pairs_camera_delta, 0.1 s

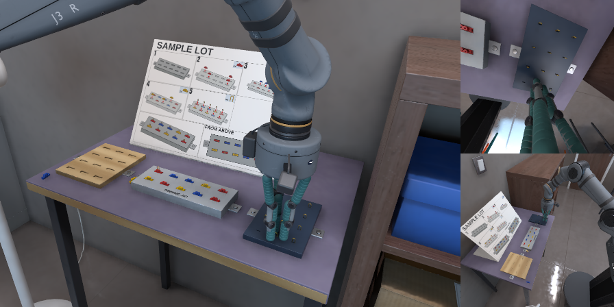R 85 142 635, -4 88 47, 82 -24 52, 12. Base. Camera 441, 4 -89 -46

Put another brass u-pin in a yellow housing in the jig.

position x=+0 y=+0 z=+0 grip=-12
